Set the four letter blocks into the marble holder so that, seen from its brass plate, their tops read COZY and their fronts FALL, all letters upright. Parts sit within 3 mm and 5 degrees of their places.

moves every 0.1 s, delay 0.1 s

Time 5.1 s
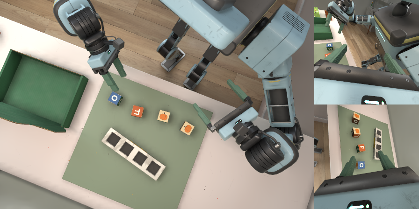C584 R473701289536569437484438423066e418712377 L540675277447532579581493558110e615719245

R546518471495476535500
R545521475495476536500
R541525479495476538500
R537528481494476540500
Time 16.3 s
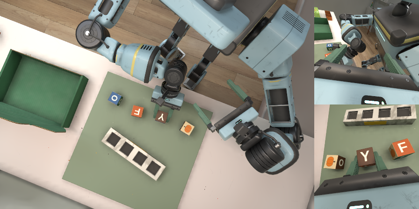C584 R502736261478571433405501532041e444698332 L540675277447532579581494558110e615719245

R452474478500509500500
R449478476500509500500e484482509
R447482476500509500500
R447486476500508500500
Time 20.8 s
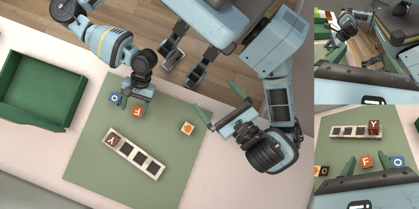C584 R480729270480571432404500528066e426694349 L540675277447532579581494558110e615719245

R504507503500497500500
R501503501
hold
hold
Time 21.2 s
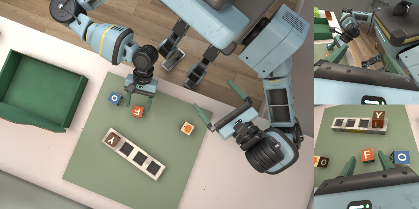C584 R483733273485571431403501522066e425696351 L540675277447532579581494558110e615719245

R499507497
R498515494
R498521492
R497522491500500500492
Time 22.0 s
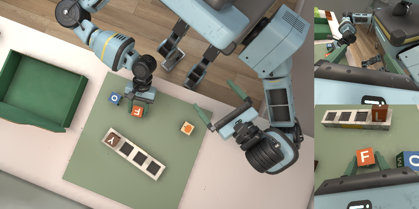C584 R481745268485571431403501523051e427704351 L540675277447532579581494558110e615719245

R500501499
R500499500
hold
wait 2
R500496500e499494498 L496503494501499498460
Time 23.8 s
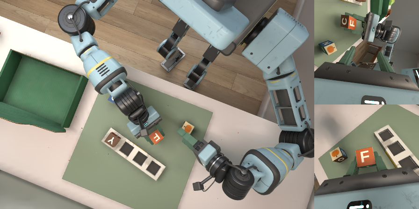C584 R502733243546571446423501436041e435690338 L519697245435551557463414534066e619705241

R502506497 L481524470524469473500
L481524470524469474500
R500501500 L481523470525468475500
R500501500500499500500 L481522470525467476500
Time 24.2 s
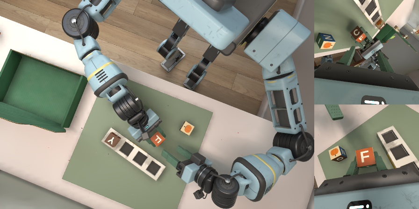C584 R503735242549571449427501432041e437693336 L511708232433558546428434479066e613703238

R500500500 L482520471524467477500
L482519471524466479500
L483518472524466481500
L485515475520472484500
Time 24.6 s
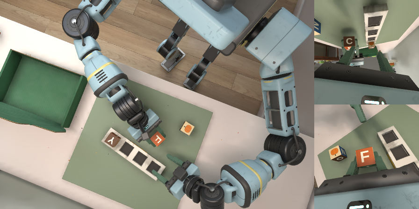C584 R503735242549571449428501431041e437694336 L502717217433566535441481422066e603702235

L487511479514479488500
L490507485508487493500
L494505490504494497500
hold
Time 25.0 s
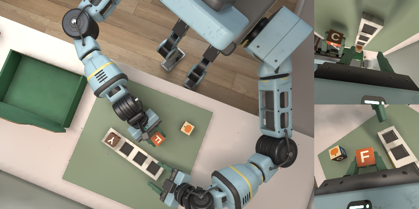C584 R503735242549571449428501431041e437694336 L498721210434569531457500410066e596701234

hold
L500500500
hold
R500501500
R501507500
R501513500
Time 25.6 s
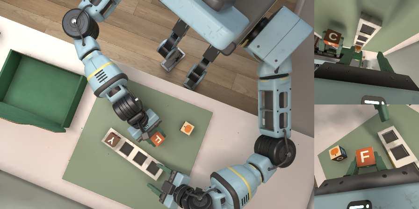C584 R503735242549571449428501431041e437694336 L497721210434569531458500409066e596701234

R501517500
R500518500
R500516500
R500512500
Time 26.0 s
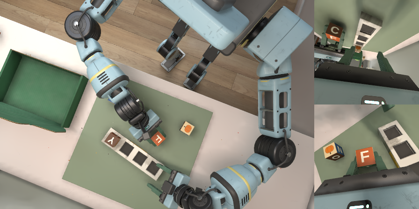C584 R504741242549571449428501431041e438697337 L497721210434569531457500410066e596701234

R500508501
R500505500
hold
R500501500
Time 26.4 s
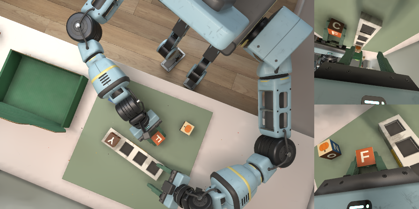C584 R504745242549571449428501431041e438700337 L497721210434569531457500410066e596701234

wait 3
R500500500500501500525
hold
R500500500
hold
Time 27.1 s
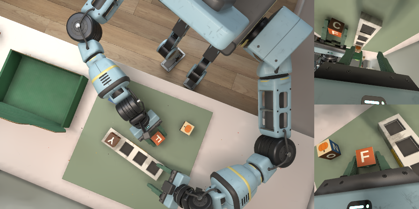C584 R504745242549571449427501431059e438700337 L498721210434569531457500410066e596701234

hold
hold
R499496501 L503501509500502500500
R497491503 L506503521500506500500
R494483506 L512507539499513499500
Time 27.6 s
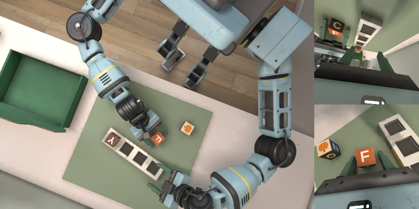C584 R504745242549571449427501432066e438699337 L498721211435569532456500410066e597702234

R490476510e487484509 L516510552499519499500
R482471517e480481516 L515515553500520499500
R474470524 L510518545500518499500
R467473529 L505517531500513499500
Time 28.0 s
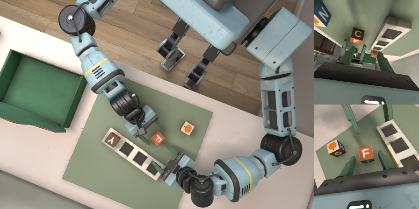C584 R499735247549571448427500432066e432693341 L504725230444570545437499422066e603704236

R463475531 L501512517500507499500
R466480529 L500507507
R472486525 L500503502500501500500
R480492517 L500500500
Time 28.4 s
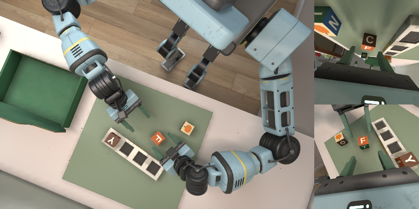C584 R484725259549570448427500432066e421689356 L505731239451571551428500431066e603707237

R488495510
R495498504
hold
hold
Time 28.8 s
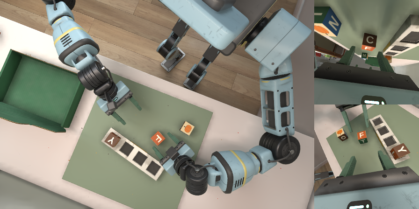C584 R478722264549571449427501432066e417688362 L505731239451571551427500431066e603707237

hold
L497506501
R500500500 L494512503
L492518505
L492519505500499500492
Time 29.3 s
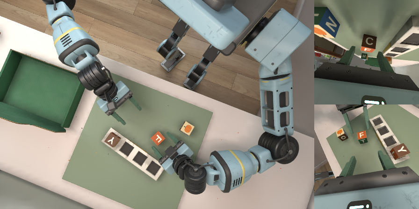C584 R479722264549571449427501432066e418688362 L503734240451571551427500431066e602708237

L494518505
L496514505500500500492
L497509503
L498505501500500500486
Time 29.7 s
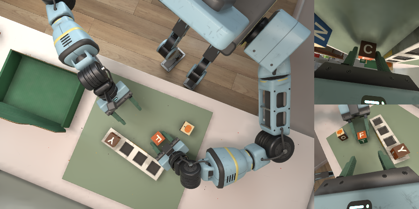C584 R478722264549571449427501432066e418688362 L500741242451571551428500431051e600712238

hold
L500500500
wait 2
L500495500
R501500500 L499490499498500501490
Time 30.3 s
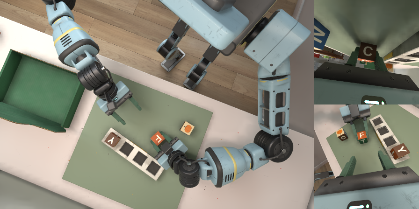C584 R478722264549571449427501432066e418688362 L500742242451571551428500431041e600712238

R504500502500499500500 L497481493490503509500
R508500503500498500500 L496475488481506517500
R510500504500498500500 L495475483470508521500
R511500504500498500500 L494479480462509521500
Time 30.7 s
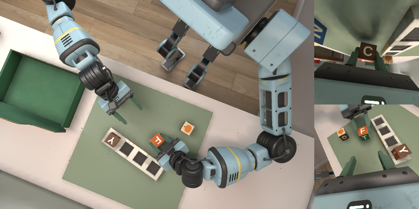C584 R480722265550571449428501431066e418688362 L499735240444571543426481435041e602709238

R517500507500495500500e502497496 L493481477458510517500
R524500510500493500500 L494482476456510511500
R526500510500492500500 L495484475454510505500
R526501511500491500500 L496487475454511499500
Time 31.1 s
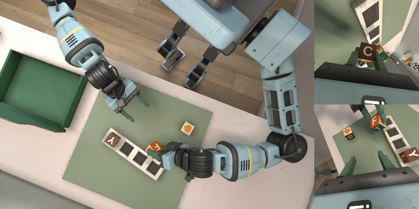C584 R487722268553571453433501426066e418687360 L497726230431572508429434473041e608706238

R524500510500492500500 L497490475455511492500
R522500509500493500500 L498493476456510486500e484490494
R521500508500494500500 L499496477459509480500e478489493
R519500507500494500500 L500499480462509476500e475489493
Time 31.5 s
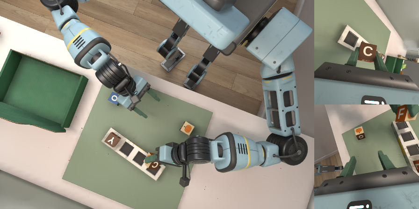C584 R498722272558571459442500419066e420688357 L495722220436571471423443530041e605702236

R514500505500496500500 L501503484470508476500e476490494
R509500504500498499500 L501506488478506479500
R507499503500499500500 L501506493488503486500
R506499502500499500500 L501505497495501493500
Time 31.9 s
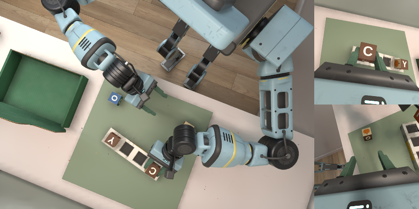C584 R504722275560570463447501415066e422689354 L496723213456570444417491555041e595698233

R504500501
hold
hold
L501506499500500500500
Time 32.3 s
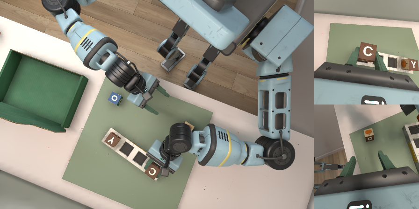C584 R506722275561570463448501415066e422689354 L496724212460571442417499556041e593698233

L502512498
R500500500 L502518498
L501521499
L500520500
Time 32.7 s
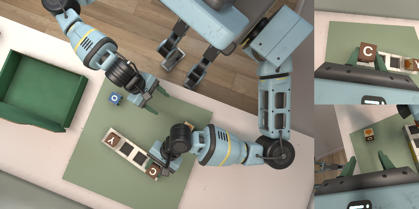C584 R506722275561570463448501415066e422689354 L496729211460571442417499556041e594700234

L500517500
L500513500
L500509500
L500506500
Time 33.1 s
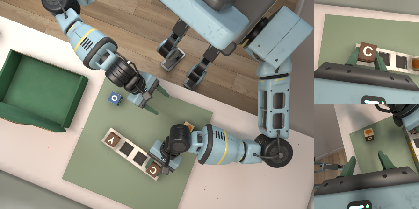C584 R506722275561570463448501415066e422689354 L496736211460570442417499556041e595703235

L500504500
hold
hold
L500503500500500500510
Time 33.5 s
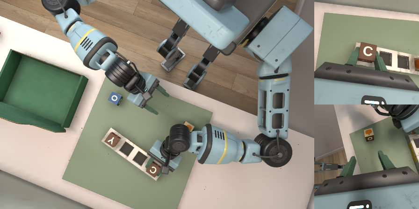C584 R506722275561570463448501415066e422689354 L496738211460570441417500556041e595704235

L500503500500500500508
hold
hold
hold
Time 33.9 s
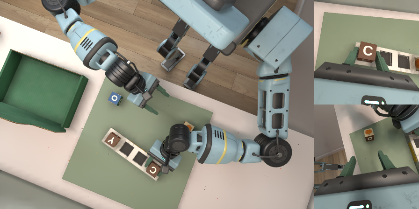C584 R506722275561570463448501415066e422689354 L496738211460570441417500556049e595704235

hold
R494498502497498502500 L501496501
R486497503492496506500 L503491503
R479497505482493514500 L505481507e504489498
R474498506474489523500 L506475510500500500517
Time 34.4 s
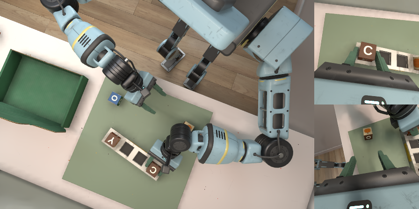C584 R501721276556571457454484413066e419687358 L498734212460570441417500556049e596702235

R471500507472486530500e488485523 L504470507
R470502506473485533500e490485521 L502471503500500500500
R469504506477485536500e491485520 L500476500
R468506508481486538500e495486515 L500485499
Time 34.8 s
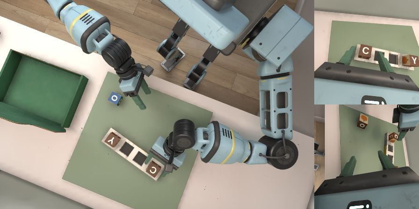C584 R490722279537571440486440421066e416683366 L499723214460570441417499556066e596698234

R468507508486486540500 L499492499
R469510508491486542500
R469509507495485543500
R471511508499485543500e505478494
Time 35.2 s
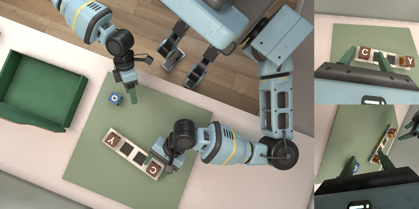C584 R476725282507572431542435437066e414677371 L499720214460570441417499556066e595696233

R473512507504486542500 L500500500
R476512505508486541500
R480512504510488535500
R484508502510491526500
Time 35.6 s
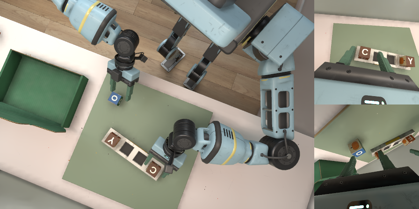C584 R465731285478572434583478449066e417667366 L499721214460570441417499556066e595695234

R490506502507495516500
R495505501503498507500
R498503500501500502500
Re501497499
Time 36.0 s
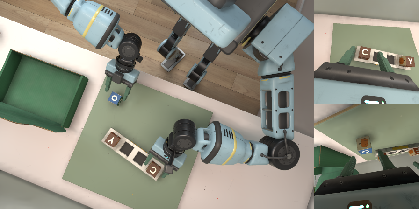C584 R461733286468571438589500454066e420663361 L499721214460570441417499556066e595695234

hold
hold
hold
hold
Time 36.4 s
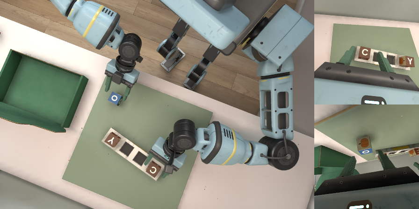C584 R461733286468572438589500454066e420663361 L499720214460570441417499556066e595696233

hold
L500501500
hold
L500501500
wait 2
R498507497
R496514494
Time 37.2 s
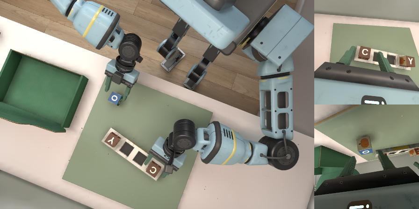C584 R461733286468572438589500454066e420663361 L499721214460570441417499556066e595696233

R496519493
R496520492500500500492
R496519493
R497515494500500500486
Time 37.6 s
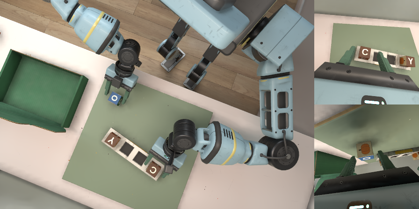C584 R459740283468572438589500454065e420668358 L499721214460570441417499556066e595696233

R498510496
R499505498500500500486
hold
hold
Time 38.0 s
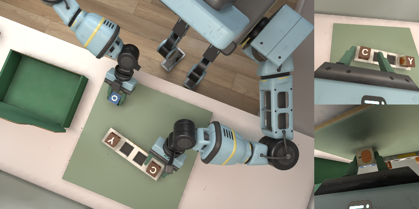C584 R458745281468572438589500454042e421671357 L499721214460570441417499556066e595696233

hold
R500495500 L499500504498504497500
R501490500499501498490 L498501508495509493500
R505483500496505490500 L498500512490519486500
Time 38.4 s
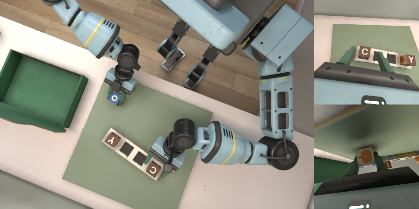C584 R458743281468572438589499454041e420670358 L498721216459570441421505561066e595696233

R510479500492509481500e492498515 L498500513485529480500
R514480499489514471500 L498500513483534477500e503486498
R517484499489517464500 L498501513482535476500
R518487498491519461500 L497498513481536476500
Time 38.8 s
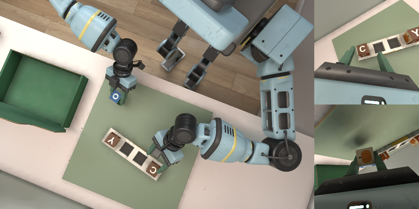C584 R463735281481572434574466442041e418671363 L497721220456570444456538582066e595693233

R519492500494518460500 L497502514481536476500
R520492500497518460500 L497500513480536477500
R521493500500518459500 L498500513480536477500
R521494500504519460500e498518508 L498500513479536478500e501485499
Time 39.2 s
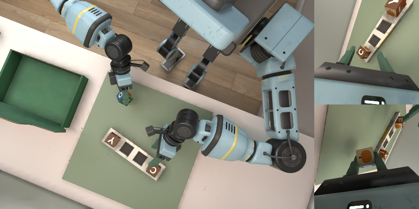C584 R472731280505572431524432431041e414681371 L496721226452571448519566573066e595687232

R520496501508519460500e499516505 L498500513479536479500e500484501
R520498501511518461500e500517504 L498500514479536479500
R519501501514518462500e501516501 L497500514478536479500
R518503502518518464500 L497500514478536480500
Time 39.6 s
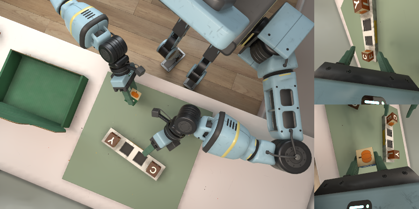C584 R480730281529571436465446424041e413689374 L495721232449571452569567527066e596681232

R516505502520517467500 L498500514478536480500
R512506502518515473500 L498499514477536480500
R509507502515512480500 L497500514477536481500
R505506501510507488500 L497500514477536482500e497484501
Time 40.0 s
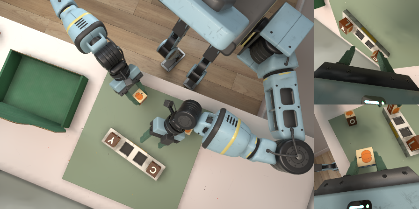C584 R486732282546571446431491428041e414695373 L494721238446572456584542465066e594676232

R503505500505503495500 L498500512477534483500
L498500511481528486500
R500501500500500500500 L499501510486522489500
L499500507492513494500
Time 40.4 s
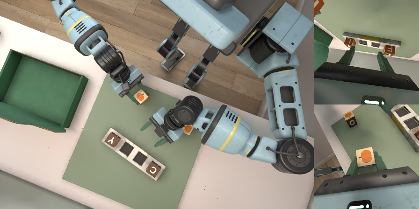C584 R488734282549571449427501431041e415698372 L493721243443572460563507423066e593670233

L499499505497505498500
R500500500 L500500502499501499500
L500500500
L500500500500500500500
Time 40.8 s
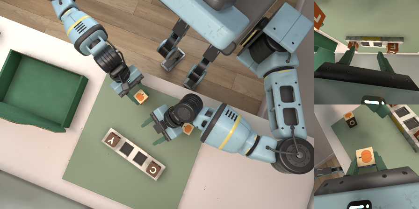C584 R488734282549571449428501431041e415698372 L493721245443572461557500418066e592669233

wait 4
L500499500
hold
hold
hold
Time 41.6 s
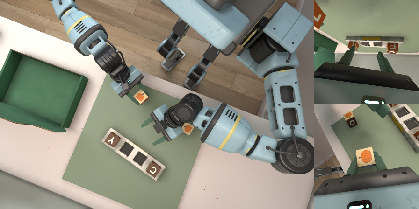C584 R488734282549571449428501431041e415698372 L492720245443572461557500418066e592669233

R500507501
R500514501
R500518501
R500519501e501507501
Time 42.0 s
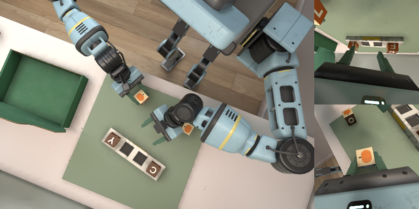C584 R488737282549571449428501431041e415699373 L493720245443572461557500418066e592669233

R501517501
R500513500
R500508500
R500505500
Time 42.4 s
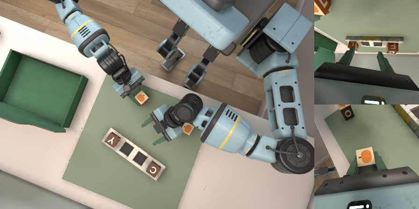C584 R488744282549570449428501431041e415702373 L492720245443572461557500418066e592669233

R500503500
hold
hold
R500501501500500500525
hold
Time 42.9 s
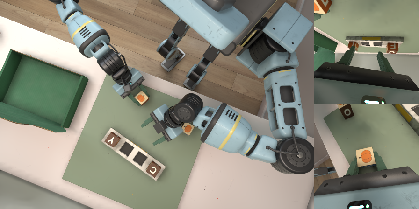C584 R488745282549570449428501431042e416703373 L493720245443572461557500418066e592669233

hold
hold
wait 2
R499496501
R497491503 L500500501
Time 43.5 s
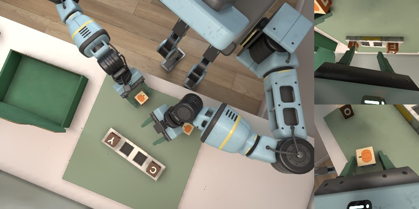C584 R488745282549570449428501431066e416703373 L493720245443572461557500418066e592669233

R494483506 L499501508
R490476510 L498502520500498500500
R482471517 L497504537501496499500e466494502
R474470524 L495505551501495498500e449493505
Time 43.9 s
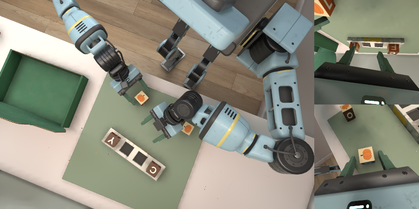C584 R484737286549570449428501431066e413698379 L492721251444572460559501419066e584668233

R466473529 L494507558501494497500e437495510
R463477531 L495511558502493498500e433500516
R466481529 L495513550502493498500
R472485524 L494515539501494498500
